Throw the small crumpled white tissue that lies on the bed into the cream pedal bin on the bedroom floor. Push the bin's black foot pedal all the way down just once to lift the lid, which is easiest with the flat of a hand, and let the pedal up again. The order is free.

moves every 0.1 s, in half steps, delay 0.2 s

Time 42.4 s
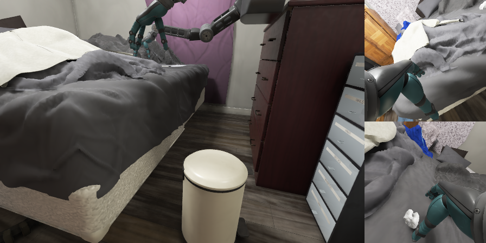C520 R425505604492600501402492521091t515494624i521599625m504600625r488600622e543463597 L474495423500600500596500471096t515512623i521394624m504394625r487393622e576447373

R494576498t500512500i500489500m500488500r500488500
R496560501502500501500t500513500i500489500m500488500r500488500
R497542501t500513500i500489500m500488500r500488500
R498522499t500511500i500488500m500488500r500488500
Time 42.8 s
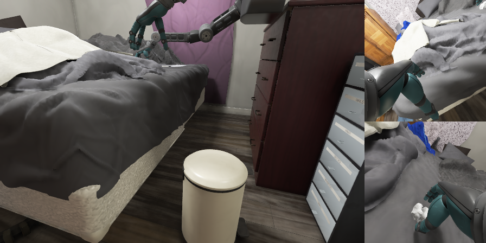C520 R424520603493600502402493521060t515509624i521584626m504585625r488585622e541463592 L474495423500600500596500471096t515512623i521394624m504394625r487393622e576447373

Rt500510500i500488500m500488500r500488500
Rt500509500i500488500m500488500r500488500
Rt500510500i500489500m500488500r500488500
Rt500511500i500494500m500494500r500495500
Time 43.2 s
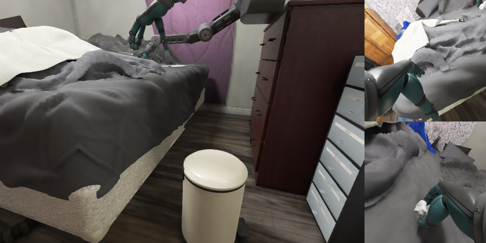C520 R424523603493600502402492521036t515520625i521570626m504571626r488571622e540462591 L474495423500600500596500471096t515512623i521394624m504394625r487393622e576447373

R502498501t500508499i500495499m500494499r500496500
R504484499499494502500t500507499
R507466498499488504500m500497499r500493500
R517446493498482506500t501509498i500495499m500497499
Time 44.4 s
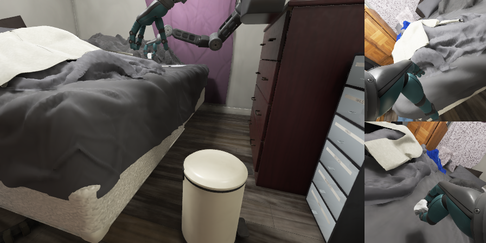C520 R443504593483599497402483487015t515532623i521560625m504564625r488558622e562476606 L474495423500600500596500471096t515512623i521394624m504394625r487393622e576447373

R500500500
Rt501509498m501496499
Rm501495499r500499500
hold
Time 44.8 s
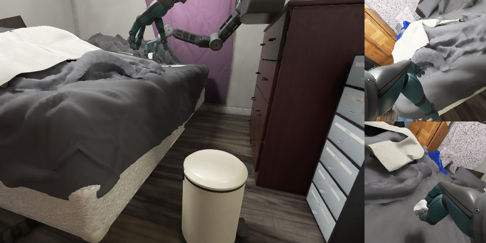C520 R443504593484599497402483486014t515532624i521559625m504563625r488557622e563476606 L474495423500600500596500471096t515512623i521394624m504394625r487393622e576447373

R513498492499496502500t500507498r500499500 L509510505497500495500e499508504
R534498480499490502500t500505499i500496499m500496499r500499500 L523528514495498488500e495508503
R559500467501484504500t500504499i500497499m500497499 L542546526492496480500
R578500456501478504500t500503499i500498499 L556562533487494475500
R589504447501476504500t500503499r500499500 L567568534487494470500
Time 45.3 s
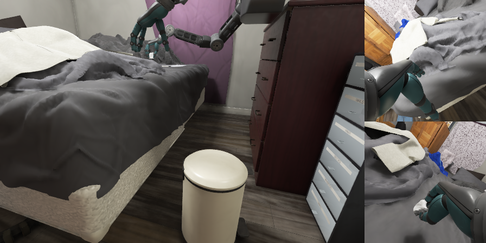C520 R447504590483598496403482482015t515531624i521559625m504563626r488556622e568478608 L477498425506600498596494472096t515512623i521394624m504394625r487393622e575448373

R593508442501474504500 L573572534487494468500
R595512441499474504500t500504500i500498500 L580570532487494468500
R596516439499474504500 L583568529487494470500
R594518438499476502500t501506499i500497499 L586566526487494470500e457484496
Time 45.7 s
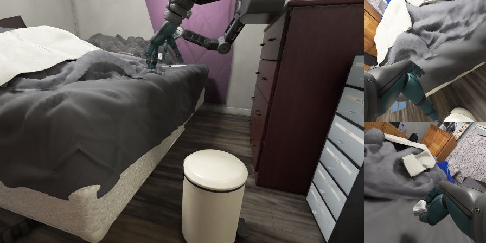C520 R466504579480598493409479466018t515529624i521560625m504563626r488555622e584482613 L492512432527596490593471477096t515512623i521394624m504394625r487393622e569445372

R594520438501476503500 L587564524488494473500e456488498
R592522437499476502500t501506499i500497499 L588560520490494474500e467500504
R592524437499476502500 L593560518489494475500e485520508
R590524437499476502500t500505499 L596558516489494475500
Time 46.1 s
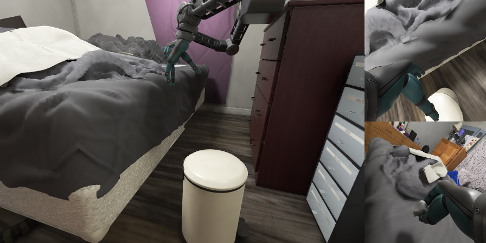C520 R485508567479597490416476451018t515528625i521559625m504563626r488555622e600483616 L511525437546587484586451484096t515512623i521394624m504394625r487393622e561444371

R590526437501474503500t500505499 L597556513490496478500
R588526436501474503500i499498500 L597554511492496479500
R589526434499476502500 L601554508494496481500
R587526432499476502500 L601552506493496483500
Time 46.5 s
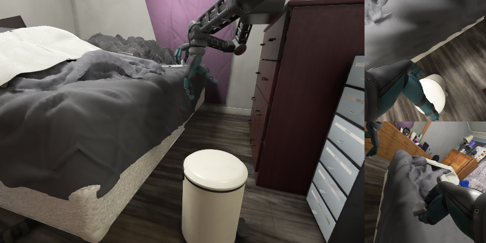C520 R504513554479597487427475437019t515528625i521560626m504563626r488555622e612481618 L531536441561577480577437491096t515512623i521394624m504394625r487393622e563451374

R587528432499474502500t500505499r500499500 L602550502494496485500
R584528431499472502500 L601550499496496486500
R584526431499472502500 L602550497495496488500
R581524425501472503500e523502487 L602550496497496491500
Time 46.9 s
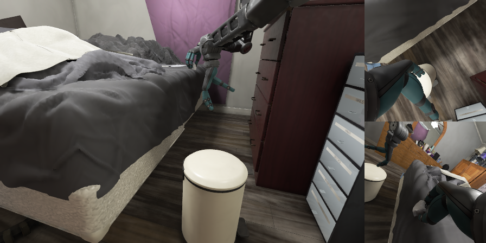C520 R523518540480596483440474425019t515527625i521560626m504563626r488554622e620479619 L553547442570568479569428496096t515512623i521394624m504394625r487393622e572456376

R581526425502470501500e518506483 L603550494498496493500
R575524424500470500500 L602552491
R567520429499470502500 L598556490501498498500
R553514440499474502500 L595560491504500501500
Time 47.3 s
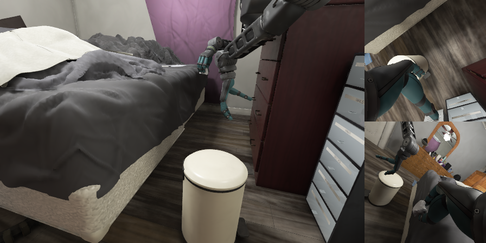C520 R540523525482596480457474414019t515527625i521560626m504563626r488554622e624480616 L575557441575563479564423500096t515512623i521394624m504394625r487393622e581458379

R541510450500478500500 L592564488504500506500
R525506468498486499500 L588570487507500511500
R511504487 L580578486510500516500
R503502499501498498500 L564584489513502519500
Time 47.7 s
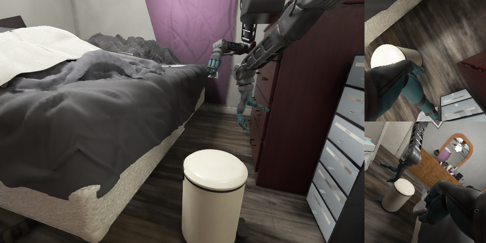C520 R551526513485596476473473408019t515527625i521560626m504563626r488554622e623482613 L594569440574565481566424498096t515512623i521394624m504394625r487393622e592459382

L549586491512502521500
R498500499500500500500 L530576491512502521500
R500500500 L516562495511502518500
L508540496506502513500
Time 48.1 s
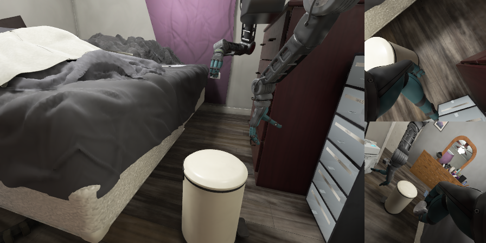C520 R552526513486596476474473407019t515527625i521560626m504563626r488554622e623482613 L606585438566574485573433492096t515512623i521394624m504394625r487393622e600461387

hold
L500504500501500503500
L498500499
hold
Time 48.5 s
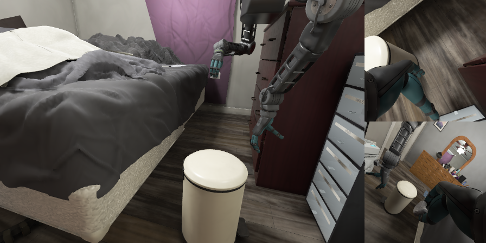C520 R552526513486596476474473407019t515527625i521560626m504563626r488554622e623482613 L608594438559580488579440488096t515512623i521394624m504394625r487393622e605464392

B500505505
B500517517
B500532533
B501546547
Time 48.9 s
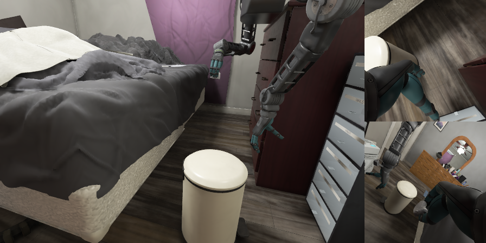C520 R552526512486596476475473407019t515527625i521560626m504563626r488554622e620482611 L609594437559580489579440489096t515512623i521394624m504394625r487393622e606464390

B502555555
B504558557
B507553553
B507542543
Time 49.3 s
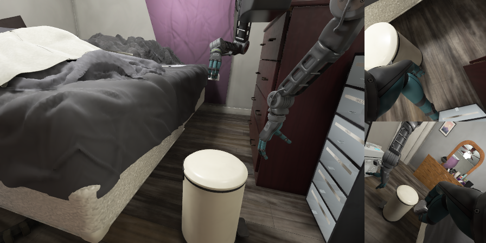C520 R545526487489596474487473405019t515527625i521560626m504563626r488554622e598482594 L611594420560580497580440500096t515512623i521394624m504394625r487393622e616464372

B505527529
hold
hold
hold
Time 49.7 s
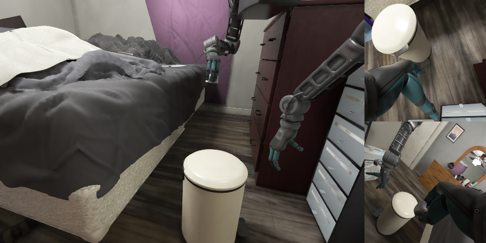C520 R541526465492596473498473404019t515527625i521560626m504563626r488554622e584482582 L614594406560580503580440509096t515512623i521394624m504394625r487393622e623464363

hold
hold
hold
hold
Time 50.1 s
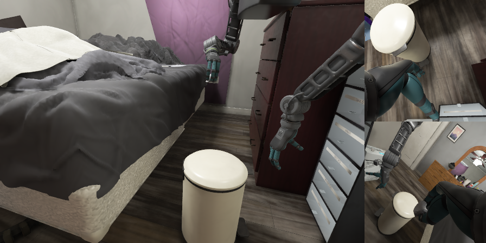C520 R541526468492596473498473404019t515527625i521560626m504563626r488554622e585482583 L614594409560580504580440508096t515512623i521394624m504394625r487393622e622464364

hold
hold
hold
Lt501500500i500499500
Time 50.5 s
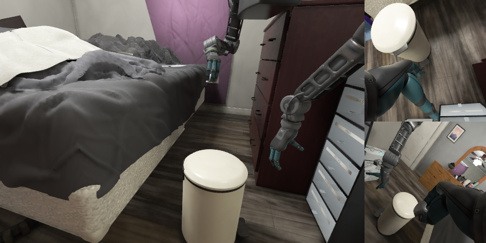C520 R541526467492596473498473404019t515527625i521560626m504563626r488554622e585482582 L614594409560580503580440508096t515512623i521394624m504394625r487393622e622464363

Lt520488503i501493497m500496500r500499500
Lt550458495i502483492m500486497r499491497
Lt559428477i504468479m500466488r498484494
Lt536410458i505470478m500466485r496470483
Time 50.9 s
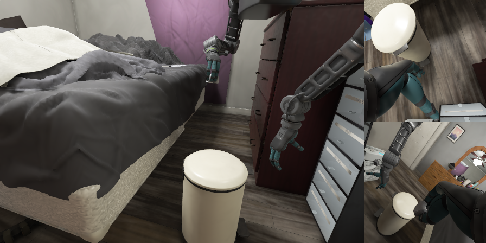C520 R541526467492596473498473404019t515527625i521560626m504563626r488554622e585482582 L614594408560580503580440508096t519510624i521394624m504393625r487393622e622464363

Lt498421455m500470482
Lt480450470r497484488
Lt481478487i501494494m501491491r499493493
Lt490492496r499494494
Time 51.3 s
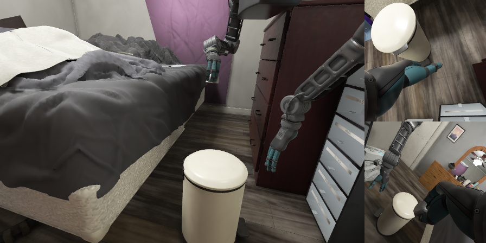C520 R541526467492596473498473404019t515527625i521560626m504563626r488554622e584482582 L614594408560580503580440508038t572410582i526363605m504352608r484363606e622464363

Lt494497499r499495494
R500506500e500506500 L500506500i500497496m500499499e500506500
R500516500e500516500 L500516500t499500500i500497496r500498497e500516500
R500528500e500528500 L500526500t499500500r500498497e500528500
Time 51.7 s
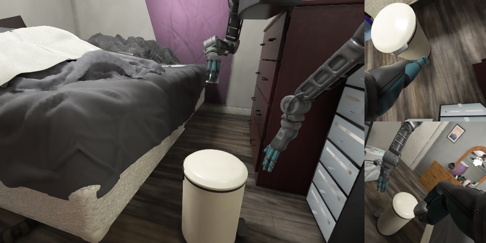C520 R541526467492596473498473404019t515527625i521560626m504563626r488554622e584482582 L614594408560580503580440508029t557397574i527358600m505347602r482356599e622464364

R500536500e500538500 L500536500e500536500
R500544500e500544500 L500546500e499544502
R500552500e500546500 L500554500i500498498e498552506
R500556500e500546500 L500556500i500497496e498552506
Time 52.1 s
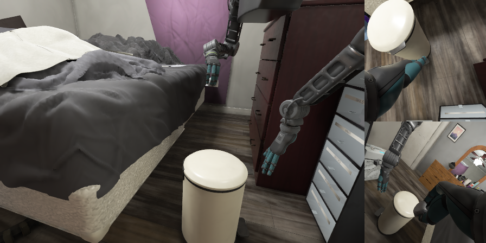C520 R541533467492596473498473404019t515527625i521560626m504563626r488554622e585489582 L614600408560580503580440508029t556396574i527358599m505346602r483358601e622471364

R500550500e500544500 L500550500i500498497e499548502
R500544500e500544500 L499544502i500498497e500544500
R500542500e500544500 L499542502i500501501e500544500
R500544500e500544500 L500544500i500501501e500544500
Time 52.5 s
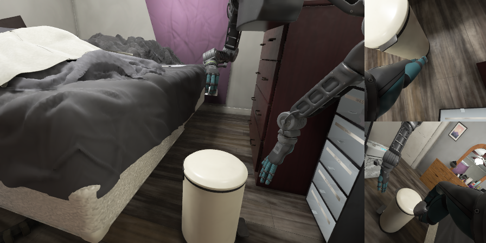C520 R541544467492596473498473404019t515527625i521560626m504563626r488554622e585499582 L614611408560580503580440508030t556396574i527356596m505346602r483358601e622481364

R500542500e500544500 L500542500e500542500
R500544500e500544500 L500544500e500544500
R500544500e500544500 L500544500e500544500
R500544500e500544500 L498542499e500544500
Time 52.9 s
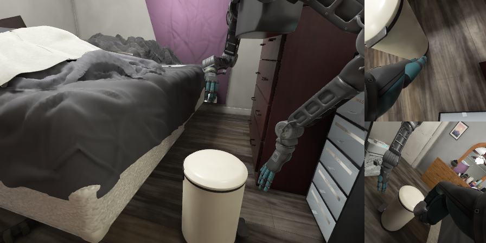C520 R541553467492596473498473404019t515527625i521560626m504563626r488554622e585508582 L614620409560580503580440508030t556397574i527357597m505346602r483358601e622490364

R500542500e500544500 L500542500e500542500
R500544500e500544500 L500544500e500544500
R500544500e500544500 L500544500e500544500
R500542500e500544500 L500542500e500542500
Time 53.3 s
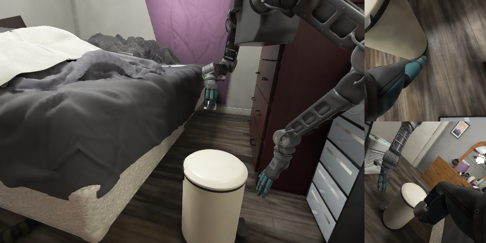C520 R541562467492596473498473404019t515527625i521560626m504563626r488554622e585517582 L614629408560580503580440508030t556397574i527357597m505346602r483358601e622499364

R500542500e500544500 L500542500e500542500
R500542500e500544500 L500542500e500544500
R500544500e500544500 L500544500e500544500
R500542500e500544500 L500542500e500542500
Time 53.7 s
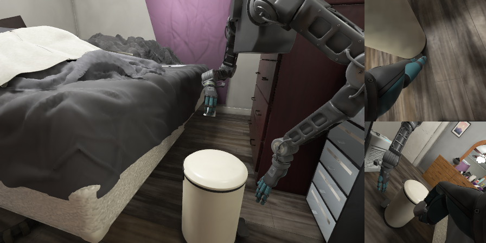C520 R541571467492596473498473404019t515527625i521560626m504563626r488554622e585526582 L614638408560580503580440508030t556397574i527357597m505346602r483358601e622508364

R500540500e500544500 L500540500e501542498
R500532500e500544500 L500534500e502536494
R500524500e499534502 L500524500e500528494
R500512500e500518500 L501512498
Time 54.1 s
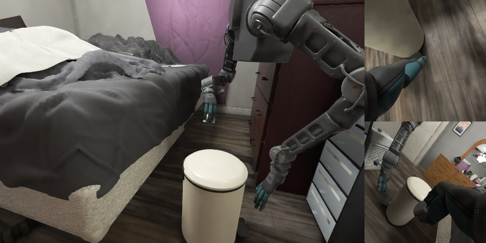C520 R541579467492596473498473404019t515527625i521560626m504563626r488554622e585535582 L614647409560580503580440508030t556397574i527357597m505346602r483358601e622517364

hold
hold
hold
L498504499
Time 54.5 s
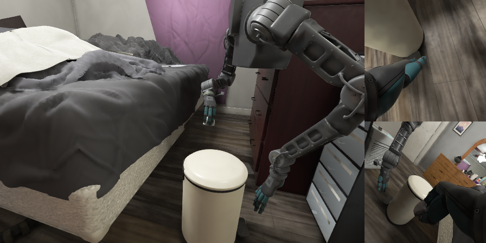C520 R541581467492596473498473404019t515527625i521560626m504563626r488554622e585537582 L614649408560580503580440508030t556397574i527357597m505346602r483358601e622519363

L487512494
L473522487501502503500
L458536480501504504500
L452546474501506504500
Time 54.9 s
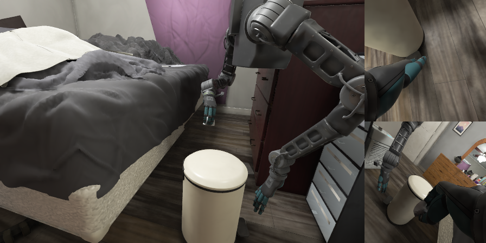C520 R541581467492596473498473404019t515527625i521560626m504563626r488554622e585537582 L613650408560580503580440508030t556397574i527357597m505346602r483358601e621520363

L452554474503506505500
L457554478502506507500
L471550484502506507500
L482542490501506504500
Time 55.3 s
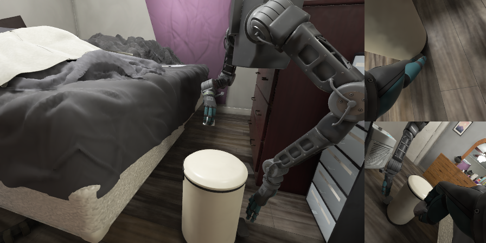C520 R541581467492596473498473404019t515527625i521560626m504563626r488554622e585537582 L603660402557582502582443504030t556397574i527357597m505346602r483358601e614527365

L493534496501504503500
L498528499
L502526501
L500532500m500501501
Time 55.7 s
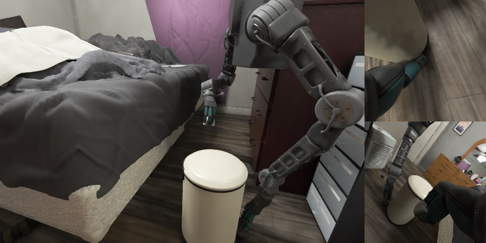C520 R541581467492596473498473404019t515527625i521560626m504563626r488554622e585537582 L600668400554584501584446501030t556397574i527357597m504346601r483358601e612532369

L495536503
L491536503m498504505
L489538503
L491536503m497505506
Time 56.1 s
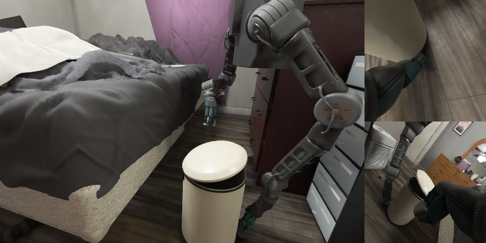C520 R542582467492596473498473404019t515527625i521560626m504563626r488554622e585537582 L602673400551586500586449501032t556397574i527357597m506343597r483358601e614534375

L490528505m497506507
Lm496507508
Lm496507508
Lm496507508
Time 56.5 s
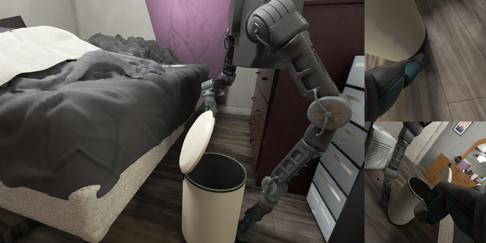C520 R541582467492596473498473404019t515527625i521560626m504563626r488554622e585537582 L602677400550587501587450501031t556397574i527357597m506343598r483358601e613537378

Lm495507508
R496500492 Lm495508509
R497498470
R498498441503502499500 L493512502m495509510
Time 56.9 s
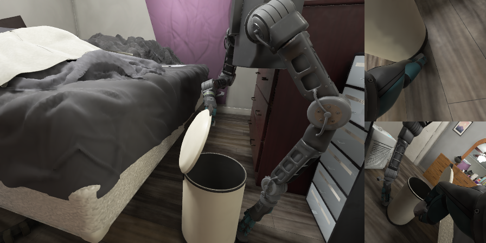C520 R542582467492596473498473404019t515527625i521560626m504563626r488554622e585537582 L601677400550587501587450501031t556397574i527357597m506344598r483358601e613537378

R499498413503504499500
R500500397503504497500 Lm495510511
R501502389503504497500 Lm495511511
R501508387505504497500 Lm494511512
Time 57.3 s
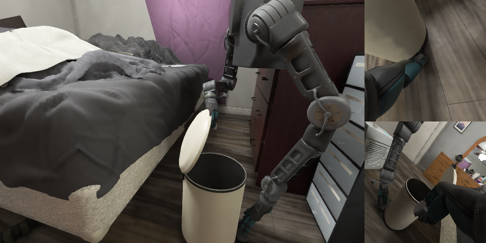C520 R542582451493597475496475403019t515527625i521560626m504563626r488554622e585547566 L601676400550587501587450501031t556397574i527357597m506344599r483358601e613537378

R503514387505504497500e503530381 Lm494511512
R503520387503504497500 Lm494511511
R504528390503506497500
R503538394505506497500 Lm494511511
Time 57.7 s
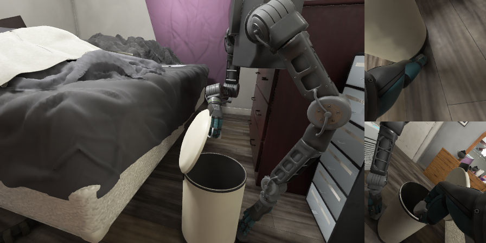C520 R544585428495598478492478403019t515527625i521560626m504563626r488554622e585554542 L601676400549587502587451502030t556397574i527357597m505345601r483357601e613536378

R503550400505506497500 Lm493511511
R501558408505506497500e459496426 Lm493511511
R500562422503506497500e438494446 Lm493512511
R496562442503504497500e437492461 Lm493512512
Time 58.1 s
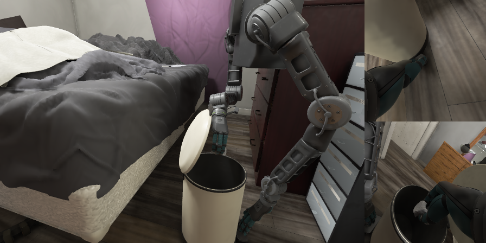C520 R546594407497598483488482402019t515527625i521560626m504563626r488554622e582553522 L601676400549587502587451502030t556397574i527357597m505345601r483357601e613537378

R498554461503504497500e450492471
R499540477e464494482 Lm493512511
R499520489e481498494
hold
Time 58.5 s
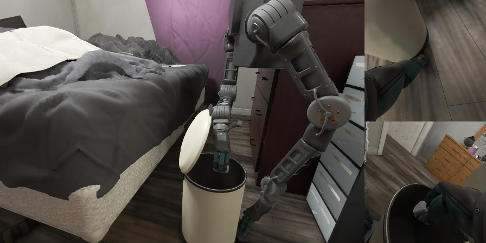C520 R546605398498599486485485402019t515527625i521560626m504563626r488554622e571552515 L601676401549587502587451502030t556397574i527357597m505346601r483357601e613536378

Lm493512511
Lm492512511
hold
Rm500497499
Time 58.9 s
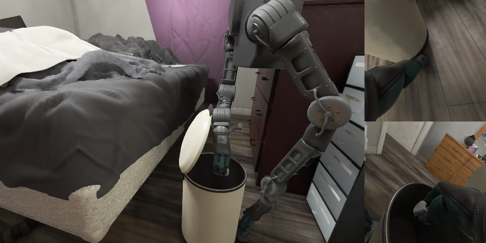C520 R546606397498599485485485402019t515527625i521560626m504563626r488554622e570552515 L600676401549587502587451502030t556397574i527357597m505347602r483357601e613536378

R498502499t500500499i501503500m500502500r499506501
R498504499t500488500i501516501m500515501r499521502e489498503
R498504499t500480500i500526500m500521500r500533500e482498505
R498502499t500480499i500525499m500519499r501526499e480498504
Ri500515498m500515498e487500502 Lm493512512
Ri500506499m500508499r500507499
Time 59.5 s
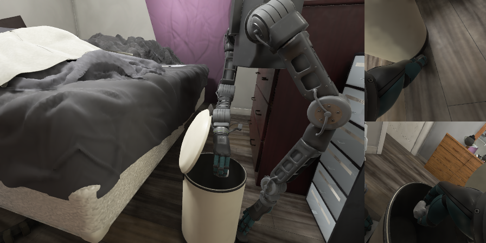C520 R545607397498599485485485402051t515514625i521579627m504579626r487578623e567552516 L600676401549587502587451502030t556397574i527357597m504347602r483357600e613536378

hold
R498500499
Lm493512511
Rt500501500
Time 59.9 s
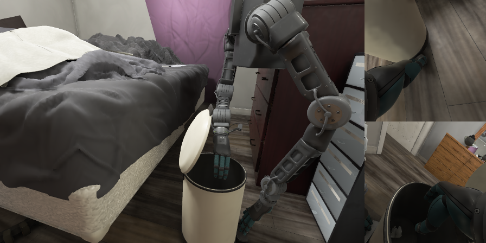C520 R546607397498599485485485402071t515504624i521589626m504590625r487589622e567552516 L601676401549587502587451502030t556397574i527357597m504346602r483357600e613536378

hold
R496500499 Lm493512511
hold
hold
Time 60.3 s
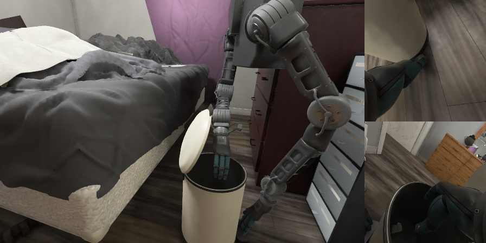C520 R546607397498599485485485402070t514505624i521589626m504590625r487589622e567552516 L600676401549587502587451502030t556397574i527357597m504346602r483357600e613536378

hold
hold
R498478512t501496500i500504500m500504500r500505500e478500522
R498456527497498501500t501484499i500512500m500516500r500515500e453500546
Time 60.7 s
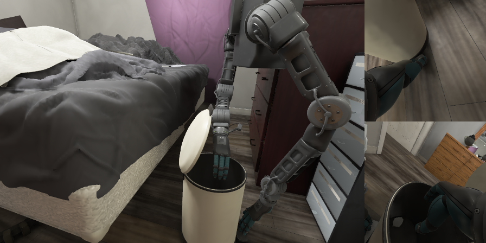C520 R545607397498599485485485402070t514505624i521589626m504590625r487589622e567552516 L600676401549587502587451502030t556397574i527357597m504346602r483357600e613536378

R495440549495496503500t500483499i500513499m500516500e446498569 Lm493513512
R495434566494494504500i500510499e463500581 Lm493513512
R496434583494494504500i500505499r500505499e480498592
R497442594495494503500i500503499e489494599
